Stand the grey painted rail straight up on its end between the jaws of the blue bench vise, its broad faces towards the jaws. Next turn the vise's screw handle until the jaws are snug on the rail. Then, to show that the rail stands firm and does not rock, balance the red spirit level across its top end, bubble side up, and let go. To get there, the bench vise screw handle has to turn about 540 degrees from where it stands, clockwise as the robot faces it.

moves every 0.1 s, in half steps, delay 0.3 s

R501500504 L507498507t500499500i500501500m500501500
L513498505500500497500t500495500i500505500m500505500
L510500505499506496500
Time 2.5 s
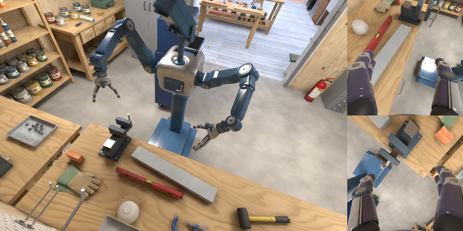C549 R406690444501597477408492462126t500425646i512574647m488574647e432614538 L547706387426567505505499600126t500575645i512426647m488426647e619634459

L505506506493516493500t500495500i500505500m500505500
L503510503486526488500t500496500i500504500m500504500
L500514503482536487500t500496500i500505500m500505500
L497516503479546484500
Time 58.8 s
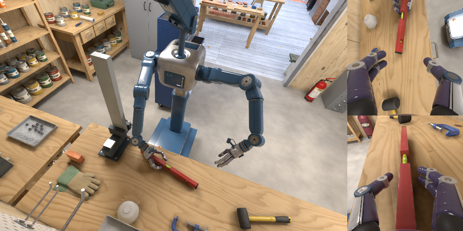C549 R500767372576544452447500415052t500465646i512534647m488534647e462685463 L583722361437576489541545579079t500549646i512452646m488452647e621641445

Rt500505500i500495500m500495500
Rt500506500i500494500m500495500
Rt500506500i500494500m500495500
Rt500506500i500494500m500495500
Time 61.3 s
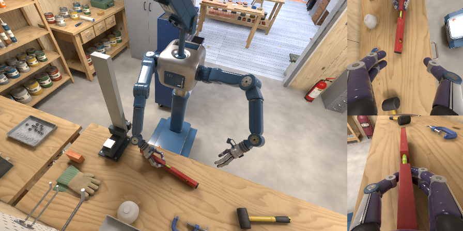C549 R499763371576544452447500415016t500484645i512517647m488517646e462679462 L583722360437577489541545579079t500549646i512452646m488452647e621641445

R505464514
R505474512
hold
hold
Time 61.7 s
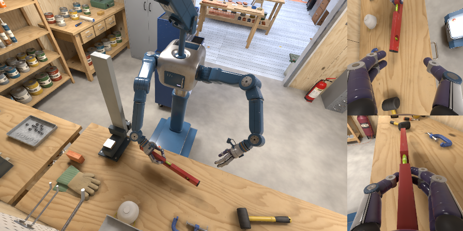C549 R500751372576545452447500415016t500484645i512517647m488517647e464667462 L583722361436576489541545579079t500549646i512452646m488452647e621641445

R505492512
R505492512497500497500
hold
Rt500529484m500477489
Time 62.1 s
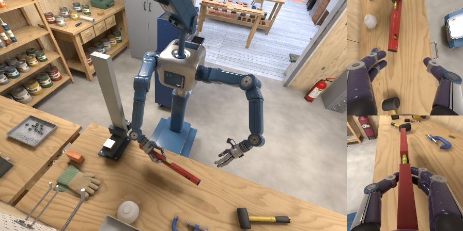C549 R500750372576545452447500415016t500484645i512517647m488517647e464666462 L583722361437576489541545579079t500549646i512452646m488452647e621641445

R504490510
R501480507
R500468503
R497448500497498497500
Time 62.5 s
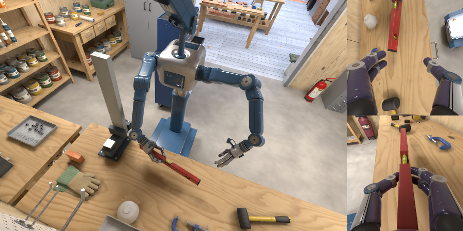C549 R500750372576544452447500415016t500484645i512517647m488517646e464666462 L583722361437576489541545579079t500549646i512452646m488452647e621641445

R496428496
R493408493497498497500
R492400494499498496500
R490396495499498496500
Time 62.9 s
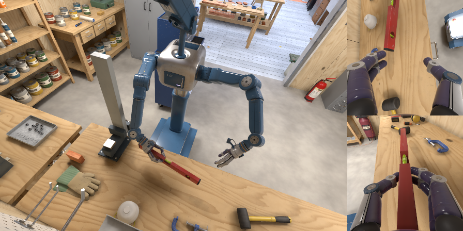C549 R498743370576544452447500415016t500484645i512517647m488517646e464663462 L583722360437576489541545579079t500549646i512452646m488452647e621641445

R493396498499498496500
R496394501
R497396506500498497500
R498394507
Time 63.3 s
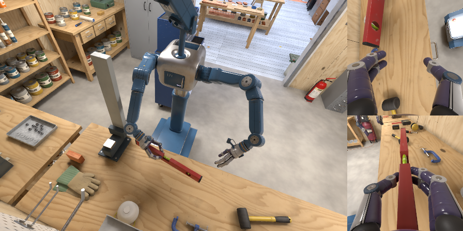C549 R496724366577542452448499415016t500484645i512517647m488517646e464653464 L583722361436576489541545579079t500549646i512452646m488452647e621641445

R501398510
R502396511
R502396514
R505400517
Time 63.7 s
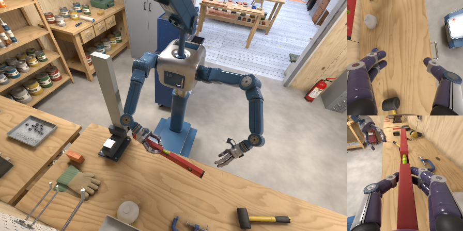C549 R494700365578542453448499414016t500484645i512517647m488517646e465639469 L583722361437576489541545579079t500549646i512452646m488452647e621641445

R506398519500500500500
R508398523
R507398526500500500500
R506398527500502500500
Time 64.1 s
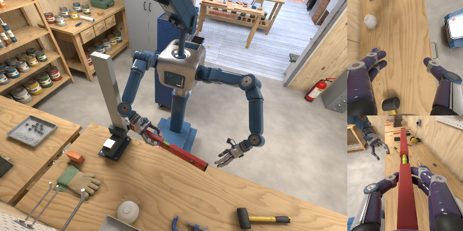C549 R494681365577542453448499415016t500484645i512517647m488517646e466631473 L583722361437576489541545579079t500549646i512452646m488452647e621641445

R503394530
R504396534500502500500
R503400535500504500500
R500398538500504500500
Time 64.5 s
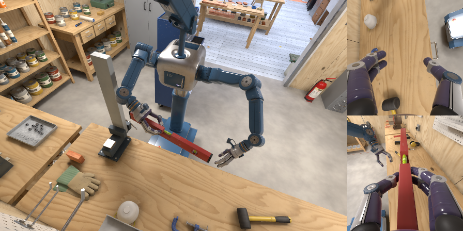C549 R495660368576543452447499415016t500484645i512517647m488517646e468622479 L583722361437576489541545579079t500549646i512452646m488452647e621641445

R496400542500504500500
R493400545500506500500
R490402548499506501500
R485402552499508501500
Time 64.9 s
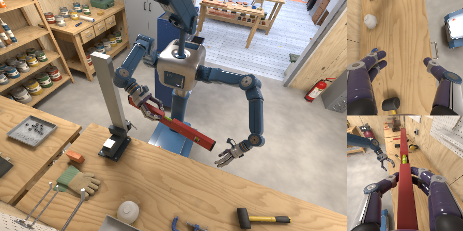C549 R494640373574544450445499417016t500484645i512517647m488517646e469614486 L583722361436576489541545579079t500549646i512452646m488452647e621641445

R481406556500508500500
R477410557500508500500
R471412560500506500500
R462418562499506499500
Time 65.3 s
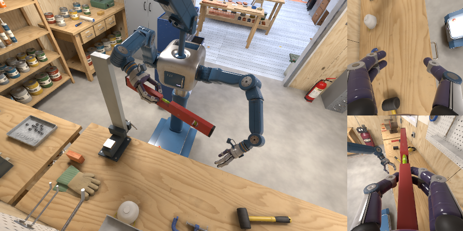C549 R490620381571545446440498420016t500484645i512517647m488517646e469607495 L583722361437576489541545579079t500549646i512452646m488452647e621641445

R457426562499508499500
R449430566497508500500
R444438566497506500500
R438444568499506499500
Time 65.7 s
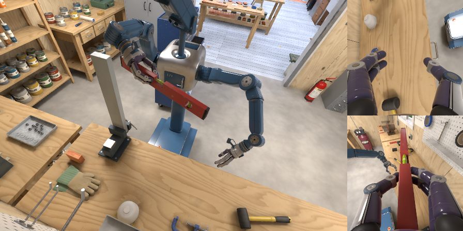C549 R483603391568546443436498423016t500484645i512517647m488517646e467602503 L583722361436576489541545579079t500549646i512452646m488452647e621641445

R432452565499506499500
R427460565499506499500
R423468564497504497500
R420478563
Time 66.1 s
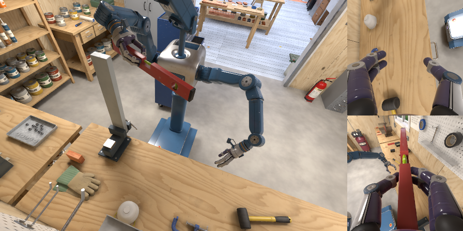C549 R471591403565545439432498426016t500484645i512517647m488517646e461598512 L583722361436576489541545579079t500549646i512452646m488452647e621641445

R416486562
R414494560499502499500
R414502558
R414508558497500497500
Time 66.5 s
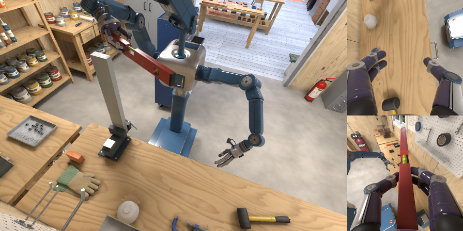C549 R454585414564544437431498428016t500484645i512517647m488517646e451597520 L583722361436576489541545579079t500549646i512452646m488452647e621641445

R414514558
R414522558497498497500
R417528555
R429528550
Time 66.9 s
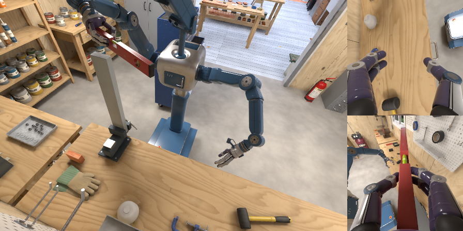C549 R436586424564543437431498428016t500484645i512517647m488517646e441599525 L583722361436576489541545579079t500549646i512452646m488452647e621641445

R442524543499500499500
R460518534499498499500
R476512525 L510496510
R494508517499500499500
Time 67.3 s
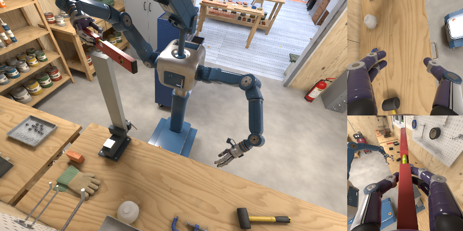C549 R418591433565542437431498427016t500484645i512517647m488517646e430603529 L583722361437577489541545579079t500549646i512452646m488452647e621641445

R502502511t500528485i500475488m500476488
hold
hold
hold
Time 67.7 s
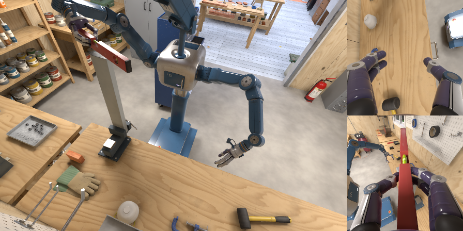C549 R413594436566542438432499427016t500484645i512517647m488517646e426606530 L583722361437577489541545579079t500549646i512452646m488452647e621641445

hold
R507500507
R508500509
hold
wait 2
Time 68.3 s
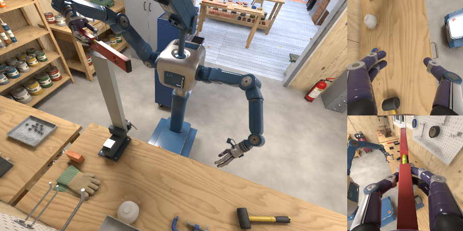C549 R413594436566542438432499427016t500484645i512516647m488517646e426606530 L583722361437577489541545579079t500549646i512452646m488452647e621641445

hold
R504504507
R504510507
R504516507
R502518509
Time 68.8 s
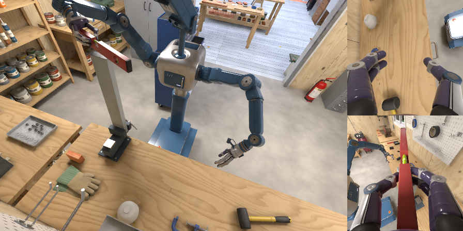C549 R413594437566542438432499427016t500484645i512516647m488517646e426606531 L583722361437577489541545579079t500549646i512452646m488452647e621641445

R502516509
R504514507
R505510509
R505506509
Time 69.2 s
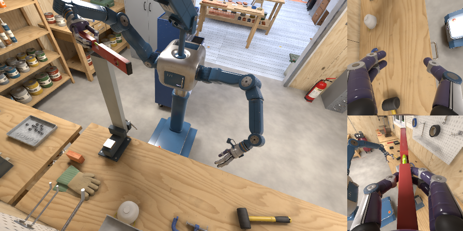C549 R413596436566541438432499427016t500484645i512516647m488517646e426606533 L583722361437577489541545579079t500549646i512452646m488452647e621641445

hold
R504504507500500500500t500522490i500480492m500481492
Rt500508497i500493498m500493498
Rt500499500i500501500m500501500
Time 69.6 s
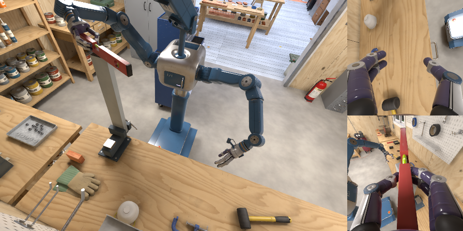C549 R413599436566541437432498427016t500484645i512516647m488517646e425606535 L583722361437577489541545579079t500549646i512452646m488452647e621641445

R504504507500502500500t500497500i500503500m500503500
Rt500495500i500505500m500505500
Rt500483499i500515499m500516499
Rt500485500m500514500
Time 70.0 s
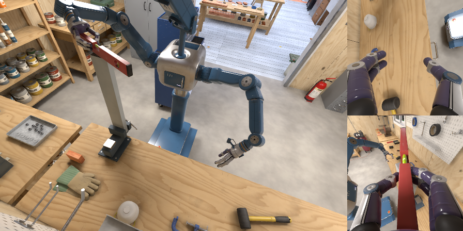C549 R413599436566542438432498427018t500483645i512518647m488518647e425606534 L583722361437576489541545579079t500549646i512452646m488452647e621641445

Rt500490500i500509500m500509500
Ri500503500m500502500
hold
hold
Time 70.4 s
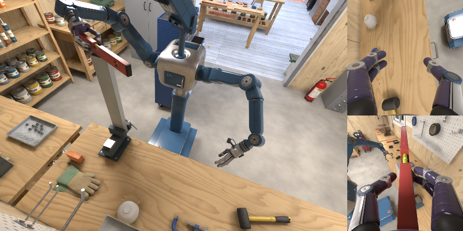C549 R413599437566542437432498427046t500468645i512531646m488532646e425606535 L583722361437576489541545579079t500549646i512452646m488452647e621641445

hold
R504494504496500496500t500488500i500512500m500512500
R506486503493500493500t500486500i500514500m500514500
R508474500489500488500
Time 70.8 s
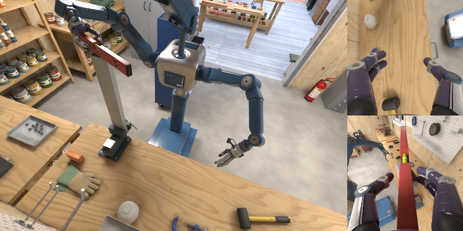C549 R413599437566542437432498427048t500467645i512532647m488532646e425606535 L583722361437576489541545579079t500549646i512452646m488452647e621641445

R510462499486500485500
R513454499484500482500
R514450498482502481500
R519446496484504482500
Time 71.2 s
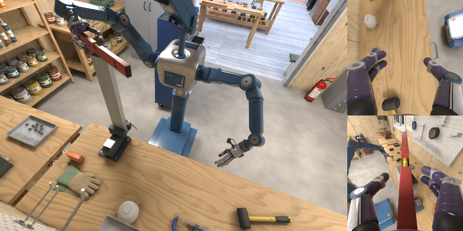C549 R414596436567537436432498427072t500455646i512544647m488544647e425606535 L583722361437576489541545579079t500549646i512452646m488452647e621641445

R524440497485504487500
R534432496485506492500
R541426495486506497500
R544426497487508498500
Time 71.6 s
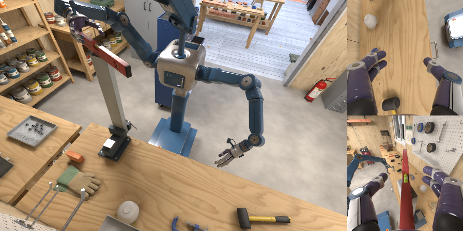C549 R416586434571522433431498427075t500453645i512546647m488546646e426606534 L583722361437577489541545579079t500549646i512452646m488452647e621641445

R543434499490506498500
R535450503492506497500
R525468504
R514484506496502498500
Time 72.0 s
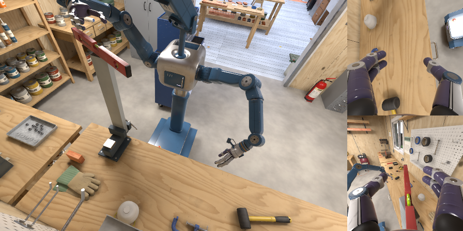C549 R423571431568513428428494431076t500453645i512546647m488546646e431603532 L583722361437576489541545579079t500549646i512452646m488452647e621641445

hold
hold
hold
hold
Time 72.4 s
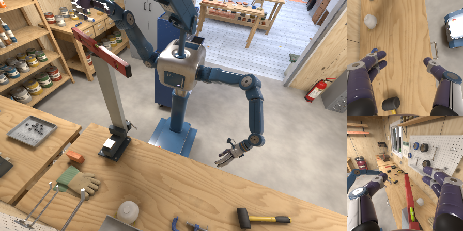C549 R428562431567510426427492433076t500453645i512546647m488546646e434601531 L583722361436576489541545579079t500549646i512452646m488452647e621641445

hold
hold
hold
hold
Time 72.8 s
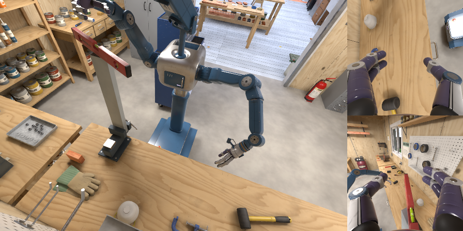C549 R428562431567509426427492433076t500453645i512546647m488546646e434601531 L583722361437576489541545579079t500549646i512452646m488452647e621641445

hold
hold
hold
hold
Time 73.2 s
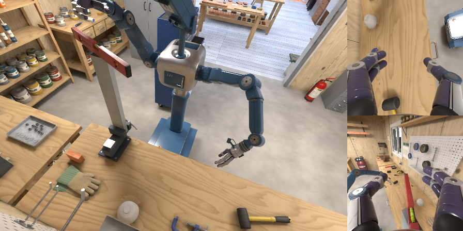C549 R428562431567509426427492433076t500453645i512546647m488546646e434601531 L583722361437576489541545579079t500549646i512452646m488452647e621641445

done
